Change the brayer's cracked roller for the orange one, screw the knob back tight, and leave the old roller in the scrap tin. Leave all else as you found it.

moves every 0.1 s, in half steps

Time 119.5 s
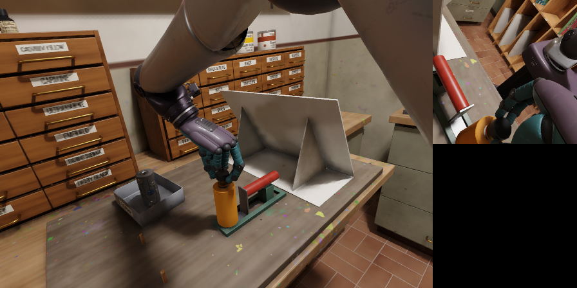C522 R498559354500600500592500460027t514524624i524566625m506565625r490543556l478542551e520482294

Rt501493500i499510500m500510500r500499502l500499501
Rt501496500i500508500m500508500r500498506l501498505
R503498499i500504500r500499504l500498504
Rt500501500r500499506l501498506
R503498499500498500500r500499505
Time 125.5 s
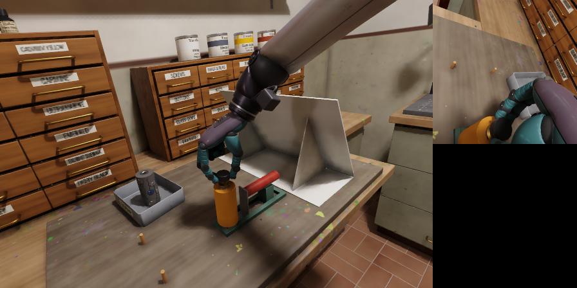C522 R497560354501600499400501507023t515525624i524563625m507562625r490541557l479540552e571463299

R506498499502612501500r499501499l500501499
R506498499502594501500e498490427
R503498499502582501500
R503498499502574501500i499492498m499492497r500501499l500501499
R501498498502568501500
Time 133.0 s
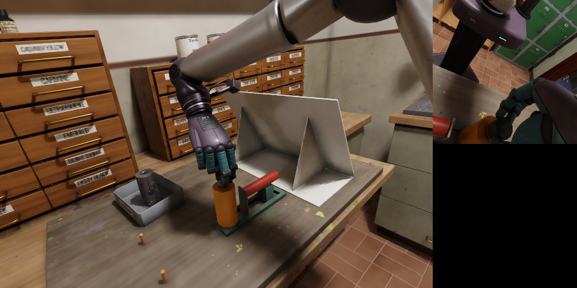C522 R498560355500600500534500406023t515527624i523564625m506564625r490540563l479540557e554483332

R503498499500606500500t502516496i499491498m500491497r500500497l501501498
R503498499500634500500l501501498
R503498499500648500500i499492498m500492497r500500497l501501498e562442435
R503498499499654502500r500500497l500500498
R503498499499656502500
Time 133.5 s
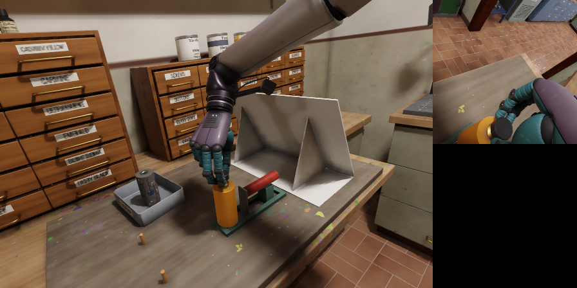C522 R497560354501600500449501414023t514526624i524563625m506564625r490540559l479541554e564475324

R503498499499658502500r500501498l500500498
R504498501500658500500
R504498501502658501500
R504500501502656501500r499501499l500501499
R504498501502640501500
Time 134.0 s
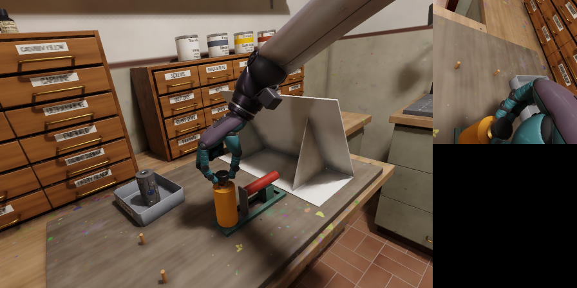C522 R497560354501600499400501491023t514526624i524563625m506564625r490541557l479541552e571464300

R506498499502616501500
R506500499502598501500t504516495r500501499
R506500499502586501500e498492438
R504500498503576499500
R503498499503570499500
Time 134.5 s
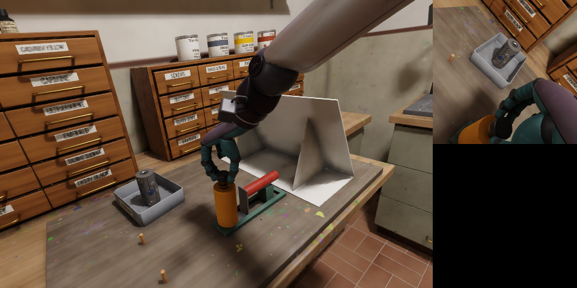C522 R498560354501600499421501561022t516527624i524564625m506564625r490542556l478542551e571461285

R501498498502564501500
R500498500502564501500t501516496r500501499e488498478
R501498498502564501500
R501498498500572500500e472500484
R502498501502582501500
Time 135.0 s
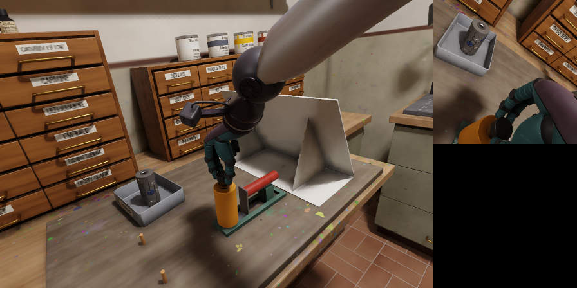C522 R498560354500600499454501589023t515526624i524564625m506564625r490543556l478542551e569461281

R501498503503588499500
R501498503503602499500e435510493
R501498503501620498500
R502498501501638498500
R503498499501650498500
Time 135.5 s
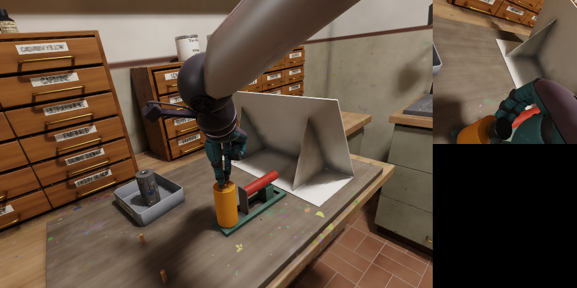C522 R498560355499600499517501599023t515526624i524564625m506564625r490543556l478542551e556463280

R501498498501656498500
R502498497501656498500
R502498497500656500500
R502498497498656499500e376574543
R501498496497652501500
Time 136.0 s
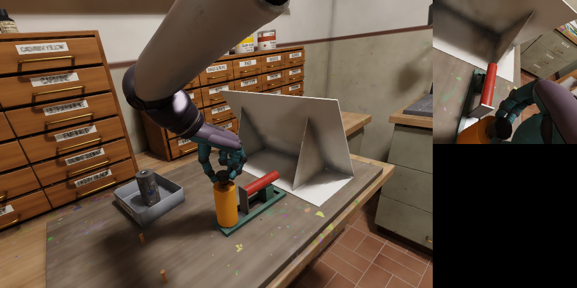C522 R498560355500600501597500526023t515526624i524564625m506564625r490543556l478542551e531473284

R499498497497642501500
R499498497497618501500t501508498i499496499m500496499
R501498498497586501500t500499500i500499500m500499500
R501498498497554501500t500498500i500502500m500502500
Rt500496500i500504500m500504500
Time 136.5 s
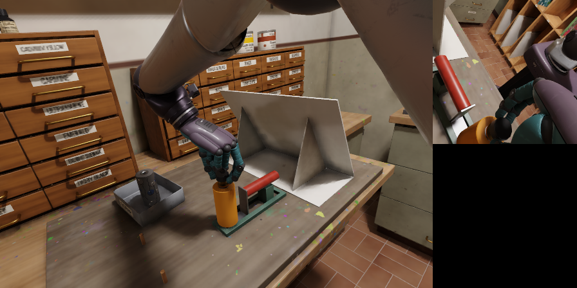C522 R498560354501600501593500463026t515524624i524565626m506565625r490543556l478542551e520483293

Rt500494500i500510500m500509500r500499502l500499501
Rt500494500r500497503l500498504
Rt500498500i500505500r500498506l500499503
Rr500499504l501499505
hold
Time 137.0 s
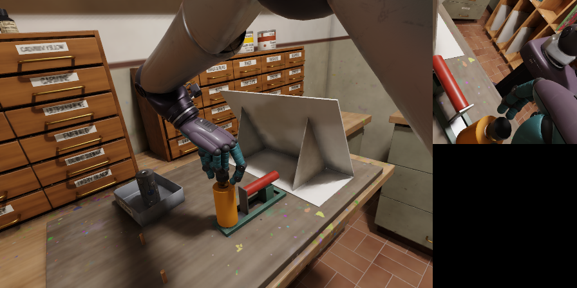C522 R498560354500600500591500458040t515520624i524574626m506574625r490540561l479540556e519483294

R503500499499486502500r500500502l501499504
R503500499500460500500r500500502
R503500499500424500500r500500502l500500502
R503500499500390500500r500500502
R503498499500366500500r500500502
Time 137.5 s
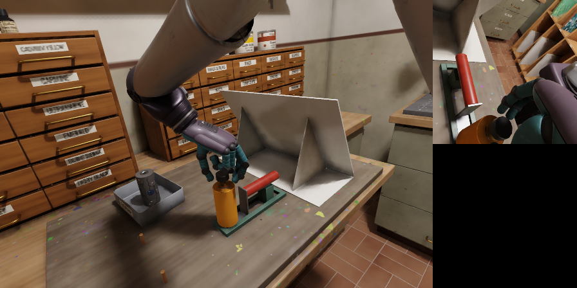C522 R498560354500600500600500497039t515520624i524574626m506574625r490540564l479539559e522480290

R503498499500352500500r500500502
R502496501500344500500
R501498498500342500500
R501498498502342501500
R499500497502342501500
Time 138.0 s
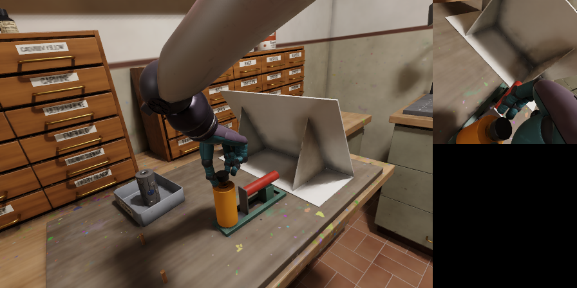C522 R498560355500600499563501577039t515520624i524574626m506574625r490540566l479539559e542467280

R501498496502348501500
R501498496502356501500
R503498495502368501500
R504498498503390502500
R503498499503410502500
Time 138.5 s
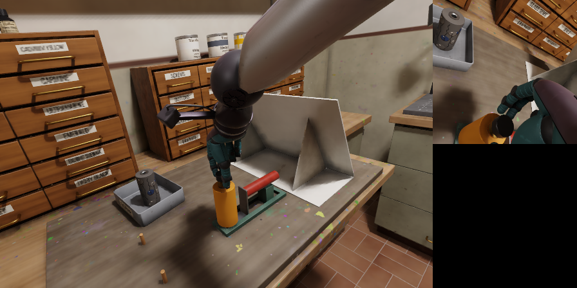C522 R498560354501600499469501595039t515520624i524574626m506574625r490540566l479539559e564461280

R502496501503426502500e541496510
R502496501501434503500
R505496503501438503500
R505496503501436503500
R503496502502436501500e513500523
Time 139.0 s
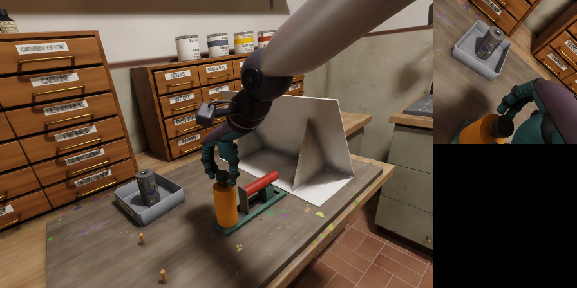C522 R498560354501600499431501572039t515520624i524574626m506574625r490540566l479539559e569461282

R502498501502436501500
R502498501502436501500
R502498501501430503500e507504543
R500496500501414503500
R500496500501394503500
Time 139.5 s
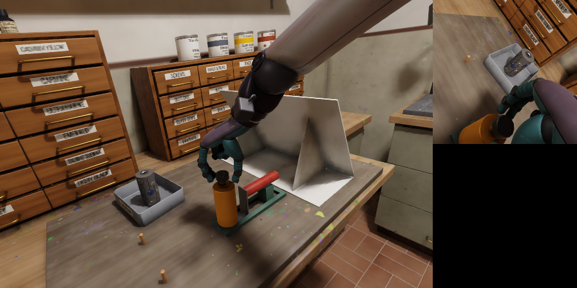C522 R498560354501600500406501533039t515520624i524574626m506574625r490540566l479539559e571461289

R500496500501374503500e498522604
R500498500498360503500
R502498501498350503500
R503498502499346502500
R506500502499344502500
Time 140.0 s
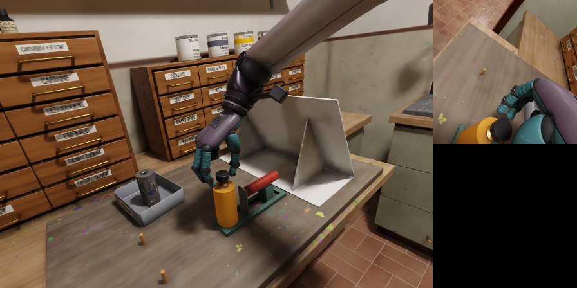C522 R497560354500600501418500443039t515520624i524574626m506574625r490540566l479539559e569467310

R506500502500344500500
R507502500498344499500
R504502501499344497500t500502500i500497500m500497500
R504502501499350497500t500505500i500495500m500495500
R502500501501362496500i500495500m500495500
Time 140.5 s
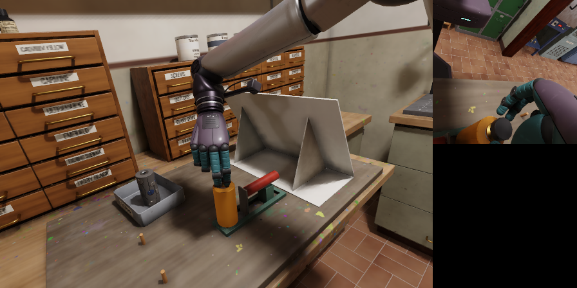C522 R498560354498600500497500400035t515522624i524571626m506571625r490540566l479539559e559479329

R502500501502396497500t500504500i500494500m500495500
R502500501502436497500t500504500i500494500m500495500
R503500499i500494500m500495500
Rt500499500i500494500m500495500
Rt500502499i500498499m500499499
